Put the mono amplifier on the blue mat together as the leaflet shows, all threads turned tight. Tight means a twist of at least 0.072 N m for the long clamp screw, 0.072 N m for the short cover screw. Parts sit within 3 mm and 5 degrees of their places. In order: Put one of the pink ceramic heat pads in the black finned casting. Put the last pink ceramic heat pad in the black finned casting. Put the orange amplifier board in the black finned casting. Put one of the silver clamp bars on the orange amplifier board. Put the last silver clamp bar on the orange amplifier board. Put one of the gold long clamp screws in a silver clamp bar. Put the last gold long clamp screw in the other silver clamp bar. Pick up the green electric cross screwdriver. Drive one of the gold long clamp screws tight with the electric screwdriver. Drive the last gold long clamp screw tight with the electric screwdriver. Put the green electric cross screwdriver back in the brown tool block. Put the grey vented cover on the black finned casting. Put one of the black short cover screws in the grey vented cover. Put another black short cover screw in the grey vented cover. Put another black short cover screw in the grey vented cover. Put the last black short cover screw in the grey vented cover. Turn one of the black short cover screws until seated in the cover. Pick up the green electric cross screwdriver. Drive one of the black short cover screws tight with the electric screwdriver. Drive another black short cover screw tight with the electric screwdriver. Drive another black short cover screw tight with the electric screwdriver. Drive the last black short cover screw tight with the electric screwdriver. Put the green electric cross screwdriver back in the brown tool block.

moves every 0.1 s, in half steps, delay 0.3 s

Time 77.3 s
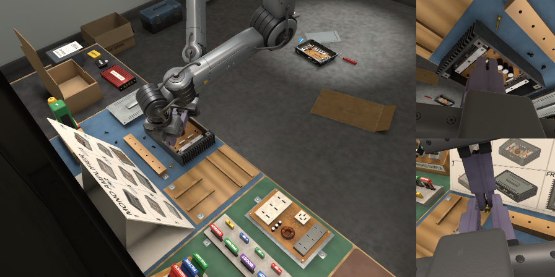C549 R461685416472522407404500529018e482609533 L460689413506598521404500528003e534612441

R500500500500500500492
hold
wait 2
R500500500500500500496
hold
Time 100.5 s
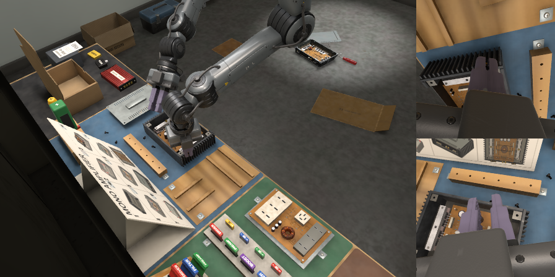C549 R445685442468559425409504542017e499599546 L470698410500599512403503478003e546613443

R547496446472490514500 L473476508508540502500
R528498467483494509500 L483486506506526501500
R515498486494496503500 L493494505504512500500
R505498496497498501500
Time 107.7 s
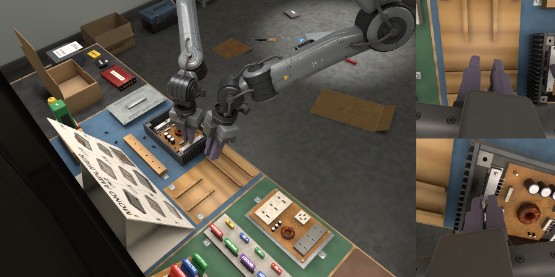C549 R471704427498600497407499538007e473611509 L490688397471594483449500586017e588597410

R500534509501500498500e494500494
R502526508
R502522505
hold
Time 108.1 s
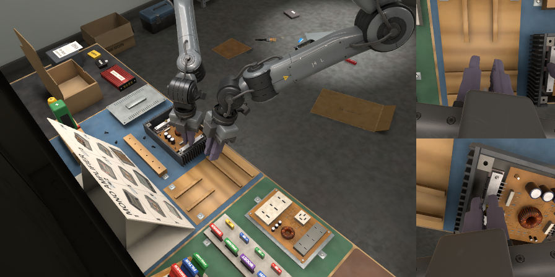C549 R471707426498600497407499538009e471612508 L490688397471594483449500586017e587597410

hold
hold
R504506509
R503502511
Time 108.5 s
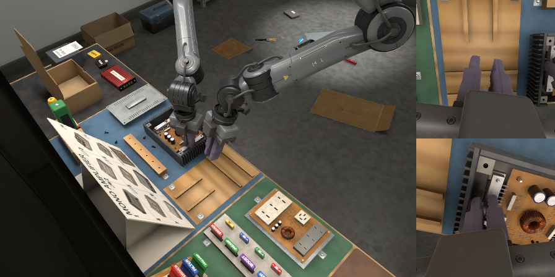C549 R471709426499600497407500538008e471611507 L490688397471594483449500586017e588597410

R501502510
R496500503
R495500497
R496502495
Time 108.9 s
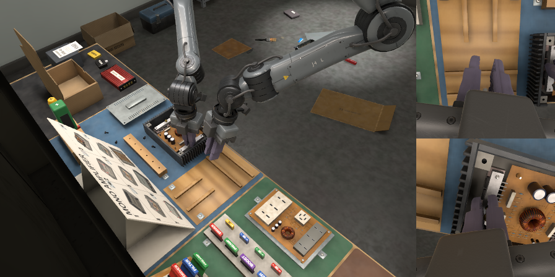C549 R471709428499600497407500538008e471611508 L490688397471594483449500586017e588597410

R500502496
R504500498
R504500497
R505500498
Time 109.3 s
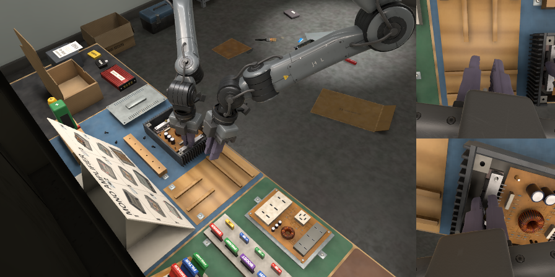C549 R470709427499600498407500538008e471611507 L490688397471594483449500586017e588597410

R506500501e491504504
R504500505e488504509
R499500506
R497502505500500500500
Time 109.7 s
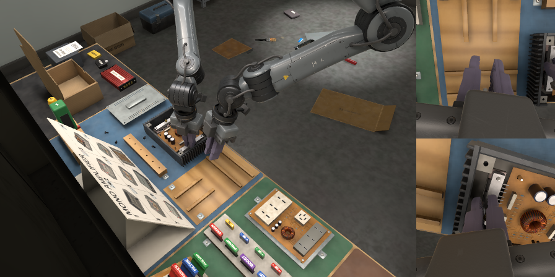C549 R472709427499600498407500538008e470612507 L490688397471594483449500586017e588597410

R496502502
R497500498
hold
R499500497
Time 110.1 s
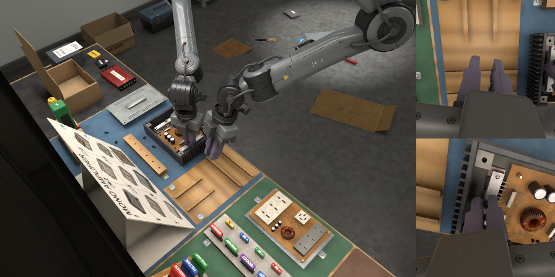C549 R471709428499600497407500538008e469612508 L490688397471594483449500586017e588597410

R501502498
R501504498
hold
hold
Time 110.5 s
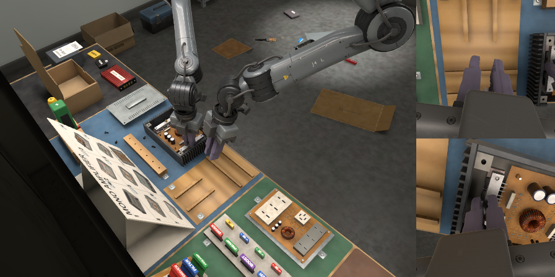C549 R471709427499600498407500538008e469612508 L490688397471594483449500586017e588597410

hold
R500500500500500500510
R500500500500500500509
hold
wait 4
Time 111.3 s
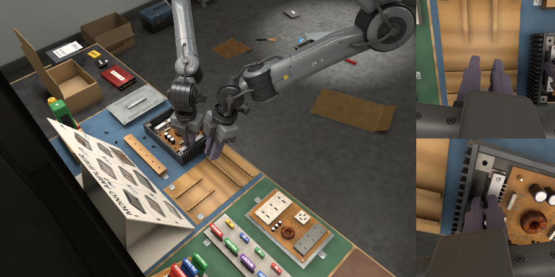C549 R471710427499600498407500538008e469612507 L490688397471594483449500586017e588597410

hold
R498486499
R493472501500498500540
R469458503500490500540
R442450504500482500540
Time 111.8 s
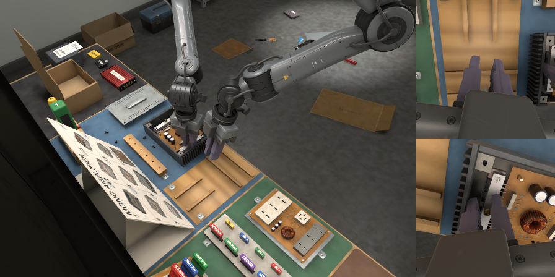C549 R471710427499600497407500538017e469612507 L490688397471594483449500586017e588597410

R419446505502476501540
R407444505502470501531
R403442505500470500500
R402444507501470498500
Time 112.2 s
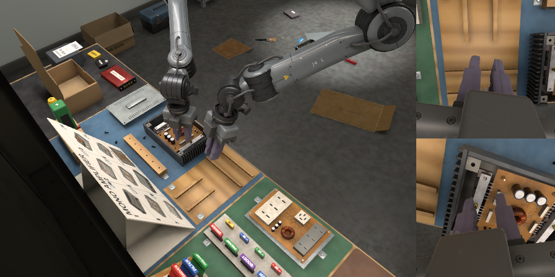C549 R464701428499600497405500531033e465613513 L490688397471594483449500586017e588597410

R405444506503470499500
R403444505502470501500
R403444505502470501500
R403444505500470500500
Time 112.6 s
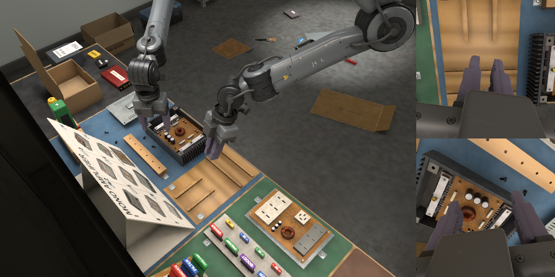C549 R443688429499600498400500508064e459613517 L490688397471594483449500586017e588597410

R403444505500470500500
R403444505502470501500
R403444505502470501500
R405442506502470501500
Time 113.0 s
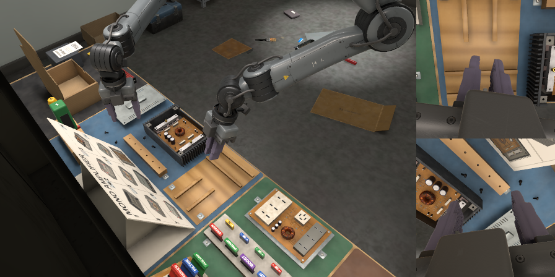C549 R422676430500600498401499485064e456613515 L490688397471594483449500586017e588597410

R405444506502470501500
R403444505502470501500
R403444505502470501500
R407452507502472501500
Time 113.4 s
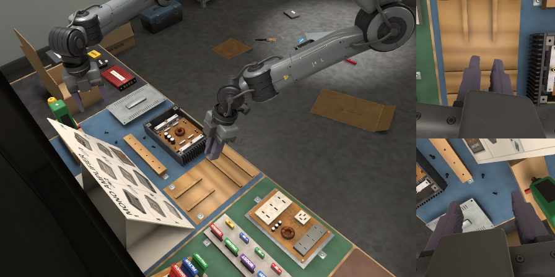C549 R400663431500600499407499462064e451612506 L490688397471594483449500586017e588597410

R428492505500478500500
R454534504500486500500
R480546503502494501500
R493534501
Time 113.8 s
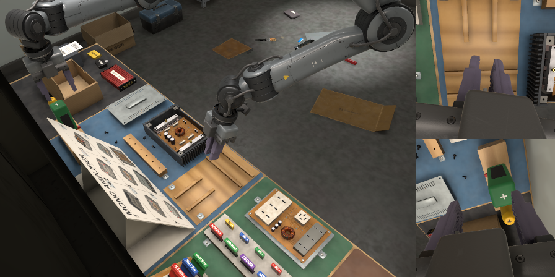C549 R379651433500600500419500442064e441608496 L490688397471594483449500586017e588597410

R498518499500500500500
hold
hold
hold
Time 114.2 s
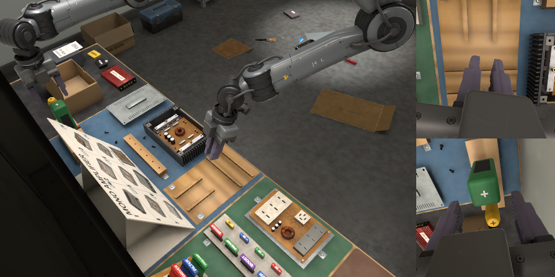C549 R372658433500600500423500437064e435606496 L490688397471594483449500586017e588597410

R503514502
R503530502
R501548503
R499560502
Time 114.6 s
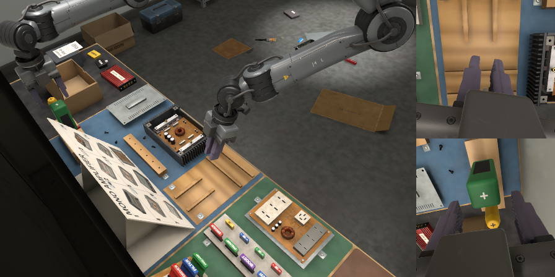C549 R372659433500600500423500437064e435606496 L490688397471594483449500586017e588597410

R499566502
R500564500
R500550500
R500536500
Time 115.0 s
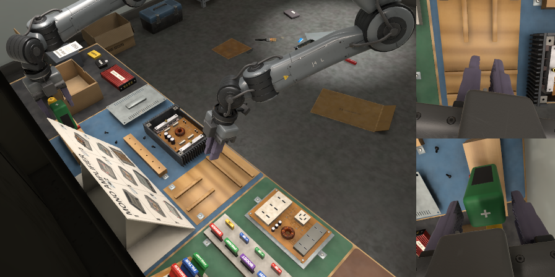C549 R373671433500600501423500437064e433606498 L490688397471594483449500586017e588597410

R500520500
hold
hold
R500498500500500500460
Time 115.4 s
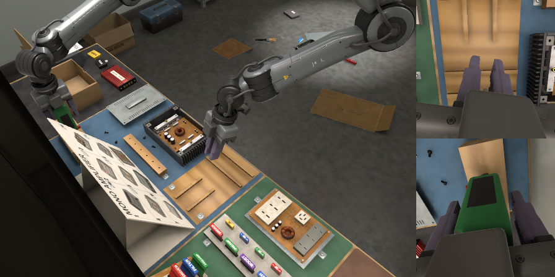C549 R373681433500600501423501437064e429605499 L490688397471594483449500586017e588597410

R500500500500500500460
R500500500500500500460
hold
R500500500500500500460
R502500501500498500490
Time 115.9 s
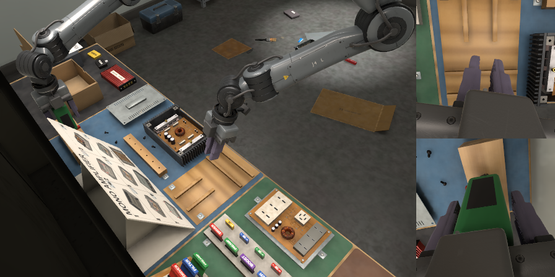C549 R373681433500600500423500437060e429605499 L490688397471594483449500586017e588597410

R502500501500500500490
R502500501500500500490
hold
hold
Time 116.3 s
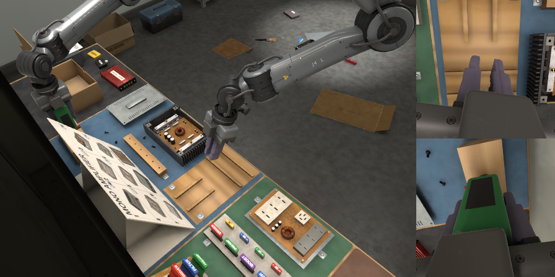C549 R372681433499600500423499436046e429605499 L490688397471594483449500586017e588597410

R502500501501500498500
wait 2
R502490501
R502478501
R500458500
R498442499
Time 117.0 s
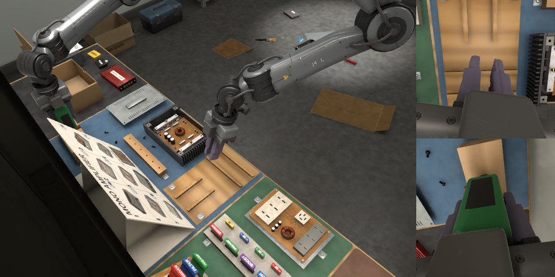C549 R373681433499600500423499436046e429605500 L490688397471594483449500586017e588597410

R498432499
R499434497
R498452499
R503472499
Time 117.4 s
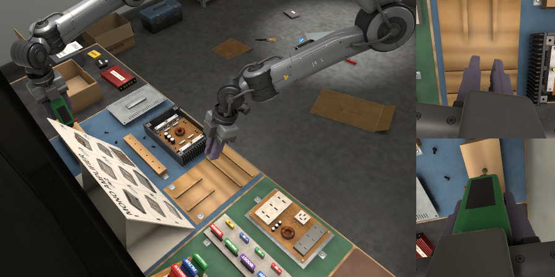C549 R373671433500600500423500436046e432606499 L490688397471594483449500586017e588597410

R512486500
R529496498
R557500497
R583502496
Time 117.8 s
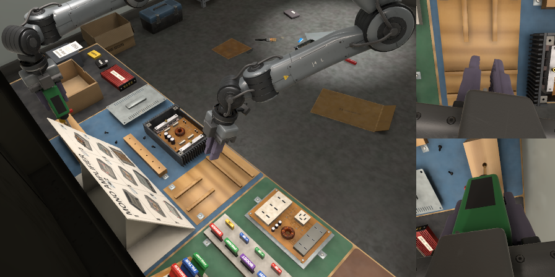C549 R373662433500600500423500436046e434606497 L490688397471594483449500586017e588597410

R600502497
R608502496
R610502496
R612502497
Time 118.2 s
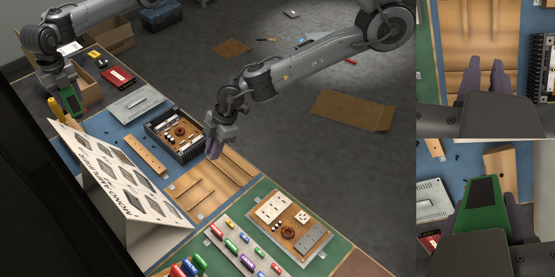C549 R391663433499600500423500436046e446610502 L490688397471594483449500586017e588597410

R612502497
R612502497
R610502496
R609502497
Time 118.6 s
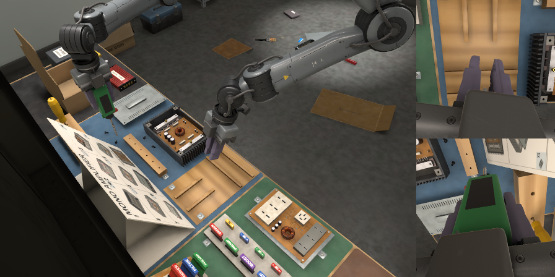C549 R412663432499600500423500436046e455612508 L490688397471594483449500586017e588597410

R609502497
R612502497
R612502497
R610502496
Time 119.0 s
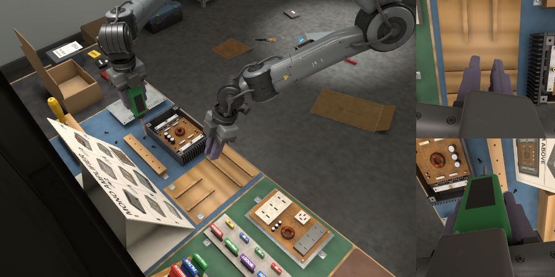C549 R437664432499600500423500436046e462613517 L490688397471594483449500586017e588597410

R599506496
R582514498
R547522499
R514524499
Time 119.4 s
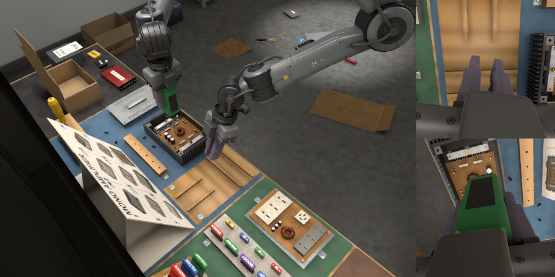C549 R462665431499600500423500436046e462613521 L490688397471594483449500586017e588597410

R499516497
hold
hold
hold
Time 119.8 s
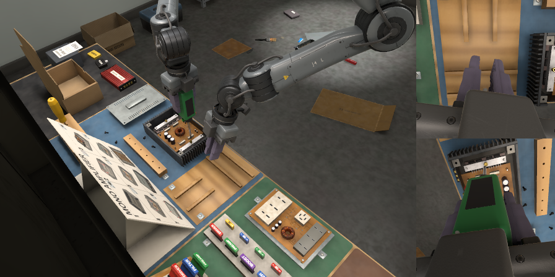C549 R471670431500600500423500436046e461613520 L490688397471594483449500586017e588597410

R498502499
R499506497
R500506496
R500506496
R501510498
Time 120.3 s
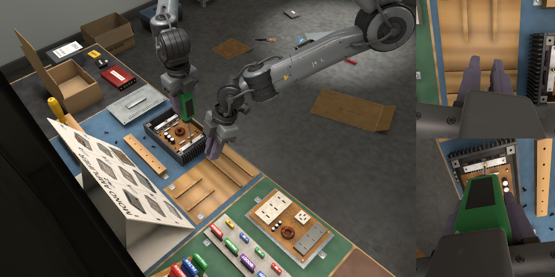C549 R471670431500600500423500436046e461613520 L490688397471594483449500586017e588597410

R500512500503500499500
R499514502
R501518503
R502520505500500500500
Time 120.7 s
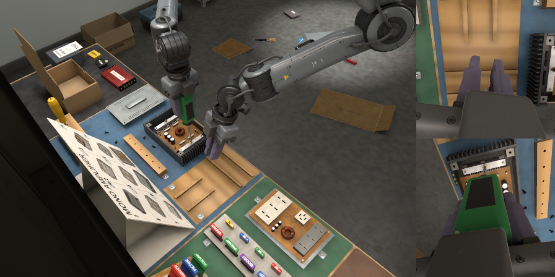C549 R471672430500600500423500436046e460613519 L490688397471594483449500586017e588597410

hold
hold
hold
hold
